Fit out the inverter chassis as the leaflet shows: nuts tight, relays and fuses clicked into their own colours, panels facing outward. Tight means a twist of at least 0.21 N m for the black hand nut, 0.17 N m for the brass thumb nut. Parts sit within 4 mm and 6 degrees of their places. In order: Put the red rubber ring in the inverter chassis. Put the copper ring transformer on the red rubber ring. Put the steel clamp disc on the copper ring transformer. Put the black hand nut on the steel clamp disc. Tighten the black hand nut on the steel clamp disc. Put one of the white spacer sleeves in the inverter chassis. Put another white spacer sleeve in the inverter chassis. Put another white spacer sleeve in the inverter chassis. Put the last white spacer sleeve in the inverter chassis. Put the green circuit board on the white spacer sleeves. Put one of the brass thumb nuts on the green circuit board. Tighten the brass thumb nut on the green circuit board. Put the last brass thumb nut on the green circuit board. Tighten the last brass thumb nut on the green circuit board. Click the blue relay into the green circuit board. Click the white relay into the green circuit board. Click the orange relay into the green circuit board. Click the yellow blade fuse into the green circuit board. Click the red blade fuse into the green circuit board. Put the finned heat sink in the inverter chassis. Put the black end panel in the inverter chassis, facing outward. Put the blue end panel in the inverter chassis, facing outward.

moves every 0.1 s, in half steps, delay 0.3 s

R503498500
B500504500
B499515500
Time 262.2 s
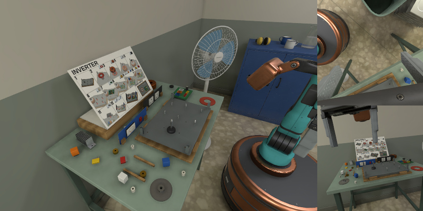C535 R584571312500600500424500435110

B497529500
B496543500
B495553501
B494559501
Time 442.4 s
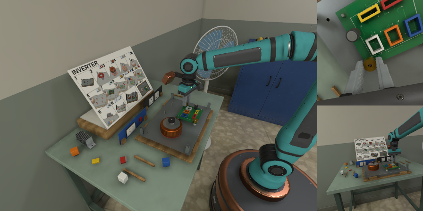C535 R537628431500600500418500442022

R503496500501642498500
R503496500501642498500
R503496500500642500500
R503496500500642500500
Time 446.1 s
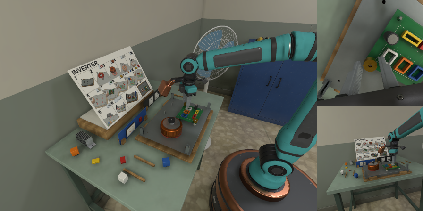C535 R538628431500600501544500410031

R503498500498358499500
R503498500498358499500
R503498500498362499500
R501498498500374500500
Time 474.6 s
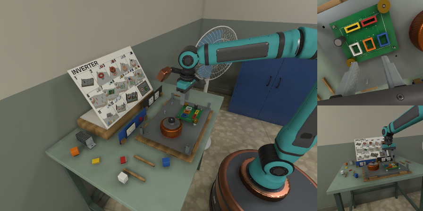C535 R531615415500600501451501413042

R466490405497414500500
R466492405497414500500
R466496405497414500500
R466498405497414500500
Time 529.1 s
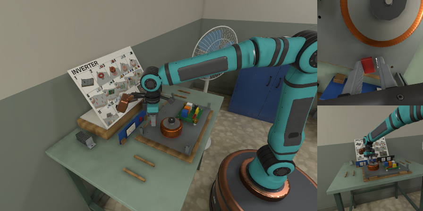C535 R493631395500600499501499400026

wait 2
R503502500
R504508498502500501500
R504512498
R504514498
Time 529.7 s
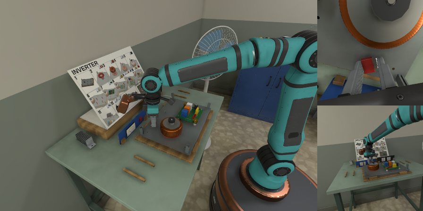C535 R493631395500600500501500400026

hold
hold
hold
hold
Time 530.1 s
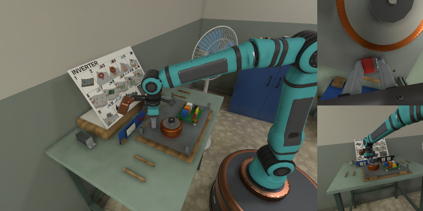C535 R493634394500600500501500400026

R502496501500500500514
R502496501500500500507
hold
R503498500
hold
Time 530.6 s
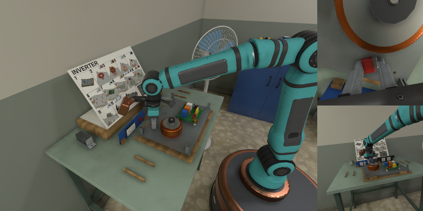C535 R493634394500600500501500400036

hold
R503476500
R502454501500494503500
R499430504500472513500
R496424507498448524508
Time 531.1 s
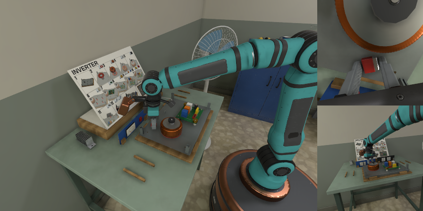C535 R493634395500600500501500400033

R493434508491424535500
R492450509486410541500
R493470508478404541500
R495482506473402540500
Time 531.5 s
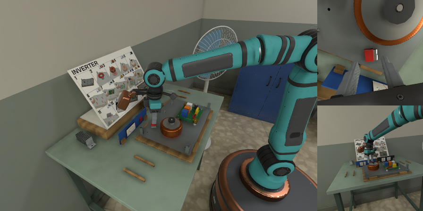C535 R492622395489599497525500403041

R499492504467402535500
R500498503465402531500
R503506503461404524500
R509514502460408519500
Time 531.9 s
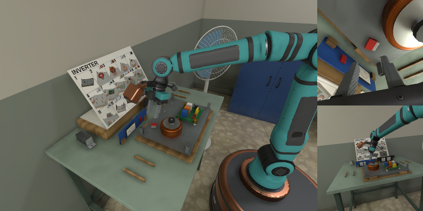C535 R491619396476593473573499432041

R510520504461420511500
R511526502468434507500
R509526502476454503500
R507526501484470500500
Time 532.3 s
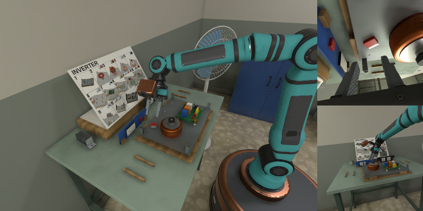C535 R491621397487581443598500479041

R506518500
R504510498
hold
hold
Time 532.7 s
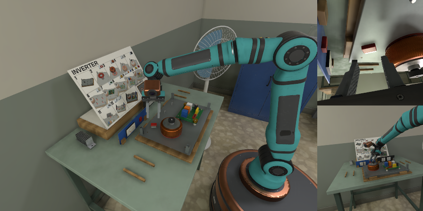C535 R492626397500574433600501500041

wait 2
R503510500
R504520501500502500500
R504528501
R503526500
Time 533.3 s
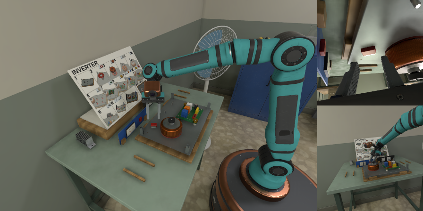C535 R492626397501574433600500501041

R503520500
R503516500
R503510500
hold
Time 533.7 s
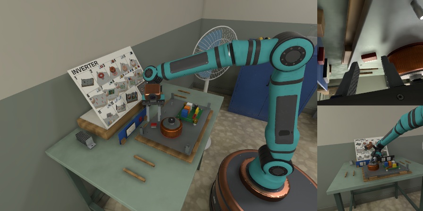C535 R493631397500574433600500500041

hold
hold
hold
R503496497500500500480
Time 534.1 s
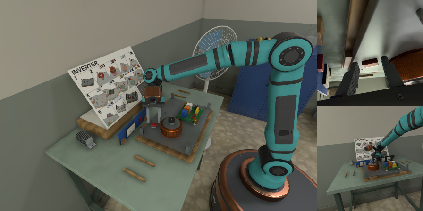C535 R493633397500574433600500500041

hold
hold
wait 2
R503498500500500500493
R503498500500500500504
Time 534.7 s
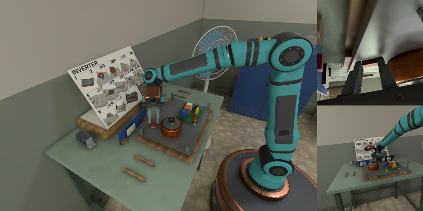C535 R493633397500574433600500500028

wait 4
R503478500502500501500
R507454501504500501500
R519422503513492500500
R536402504524484502500
R556398509540474503500
R573408513551466505500
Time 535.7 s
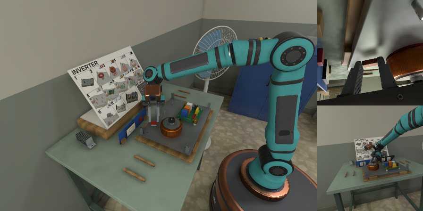C535 R493627397501576435600500501028

R585426515560458510500
R589442516565454514500
R592456519568452519500
R591466520570452523500
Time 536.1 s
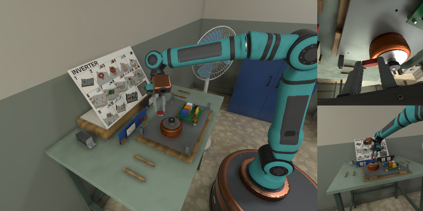C535 R504612399507590457598501518028

R589476519569452530500
R588484518568452535500
R586492516564450539500
R583498514560450544500
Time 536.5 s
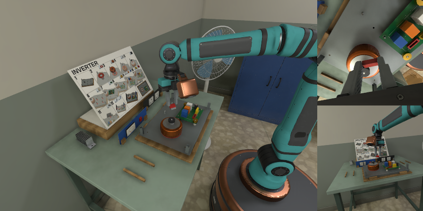C535 R518606402501600496589501545028

R582508512556450548500
R580518508552452550500
R575532504546454550500
R565544501538460548500
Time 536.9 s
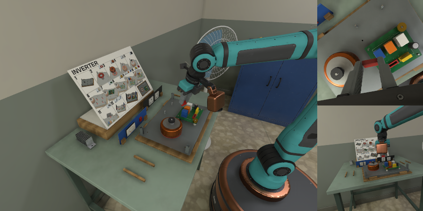C535 R532606405474593527573501568028

R552554498527468539500
R537558497518476528500
R522552496510486516500
R511542496
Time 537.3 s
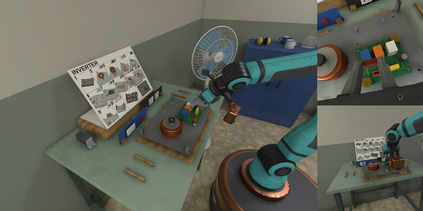C535 R543612406443573537555500584028

hold
R501512498500498500500
hold
R501500498
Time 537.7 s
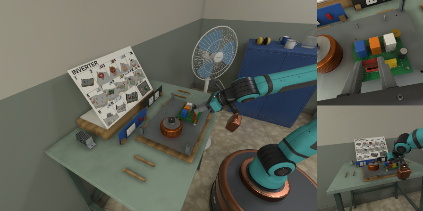C535 R545619406435567536549500587028

hold
hold
hold
hold
R498500499
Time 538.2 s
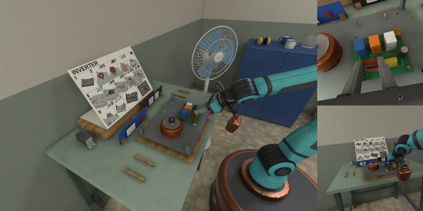C535 R545620406435567536549501587028

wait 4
R501500498
R501502498502500501500
R501506498
R500508497
R500510497
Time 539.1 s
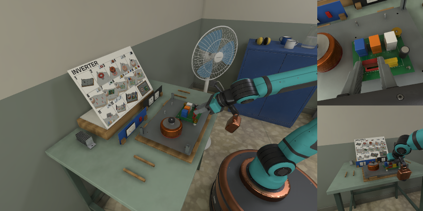C535 R545620406435567536549500587028

R500510497
R501512498
R501512498
R500510500
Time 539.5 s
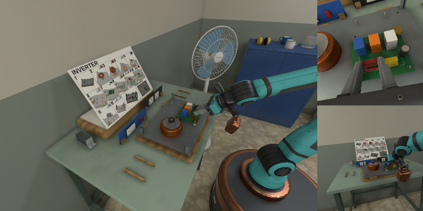C535 R545622406435567536549500587028

R500508500
hold
hold
R500502500500500497514
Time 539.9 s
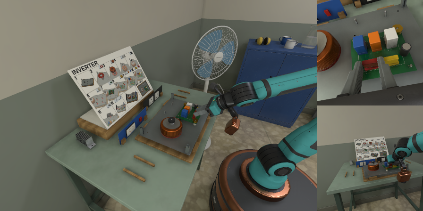C535 R545623406434566536549500587028

R500498500500500497506
hold
hold
hold
hold
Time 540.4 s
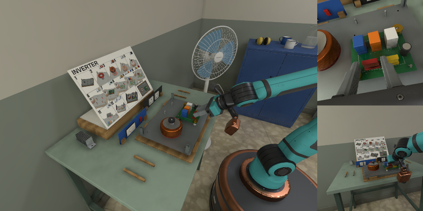C535 R545623406435567536549500587034

hold
R501482498498506499500
R502466501497514495500
R502458504487538484500
R503462508480560475500
